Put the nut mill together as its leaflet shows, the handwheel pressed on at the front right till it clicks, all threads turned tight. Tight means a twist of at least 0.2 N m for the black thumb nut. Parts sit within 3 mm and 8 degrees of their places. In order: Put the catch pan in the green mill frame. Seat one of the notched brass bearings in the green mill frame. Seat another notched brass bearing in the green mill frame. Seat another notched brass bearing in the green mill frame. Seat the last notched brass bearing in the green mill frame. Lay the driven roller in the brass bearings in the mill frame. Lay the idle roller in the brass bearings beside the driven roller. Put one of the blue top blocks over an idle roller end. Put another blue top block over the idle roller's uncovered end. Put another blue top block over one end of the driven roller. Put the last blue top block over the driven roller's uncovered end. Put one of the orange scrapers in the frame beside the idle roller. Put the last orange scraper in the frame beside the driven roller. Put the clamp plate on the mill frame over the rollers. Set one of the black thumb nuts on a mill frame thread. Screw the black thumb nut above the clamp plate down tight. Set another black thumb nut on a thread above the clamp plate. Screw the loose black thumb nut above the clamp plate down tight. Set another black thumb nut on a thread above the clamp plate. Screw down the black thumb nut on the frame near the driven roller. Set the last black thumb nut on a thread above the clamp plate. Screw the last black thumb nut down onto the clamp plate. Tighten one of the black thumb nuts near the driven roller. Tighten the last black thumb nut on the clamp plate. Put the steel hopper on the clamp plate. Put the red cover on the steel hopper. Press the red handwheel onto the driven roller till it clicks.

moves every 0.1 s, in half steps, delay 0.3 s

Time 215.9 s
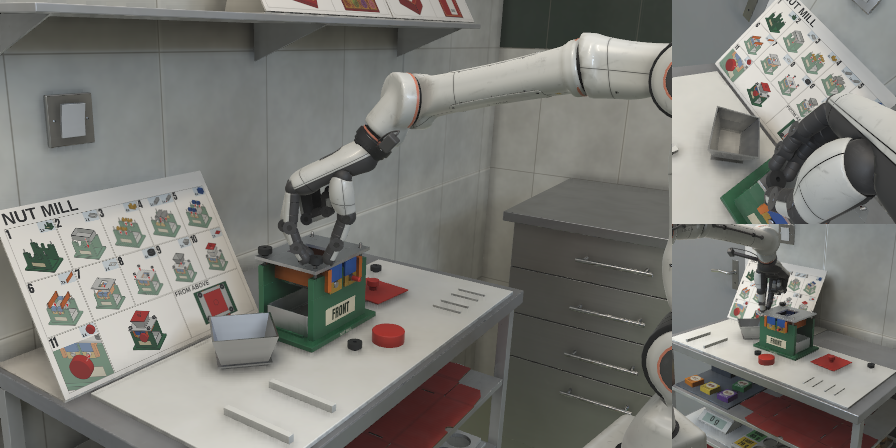C516 R494590520497600497402498518017t521545677i533584678m509583678r485561580l469559573e611511460

Rt501510497
Rt501508499i499495499
Rt500502500i500499500m500499500
Rt500499500i500501500m500501500
Rt500498500i500501500m500502500
Rt500498500i500502500m500502500
Rt500497500i500502500m500503500
Rt500495500i500506500m500507500r500499502l500499502
Rt500497500m500508500r500498506l500500504
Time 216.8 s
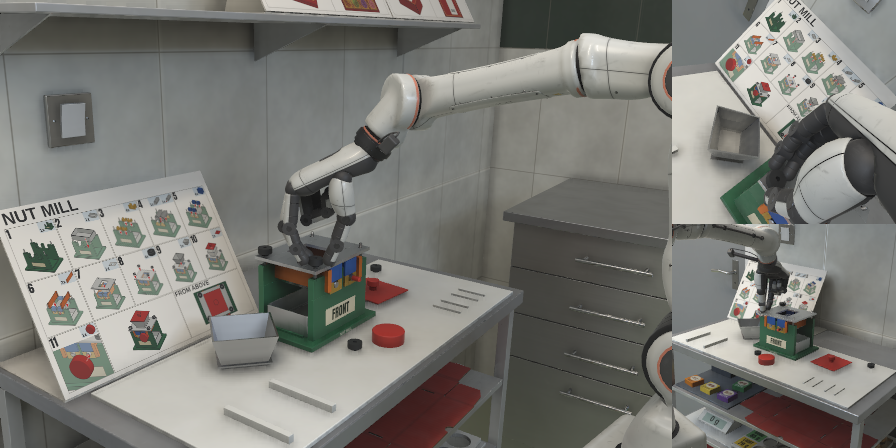C516 R494590520497600497402498518020t521544677i533586678m509584678r485561580l469559573e611511460

Rr500498505l501497507
Rr500498509l502496506
Rl501498506
R503496499502500501500r500499507l501499505
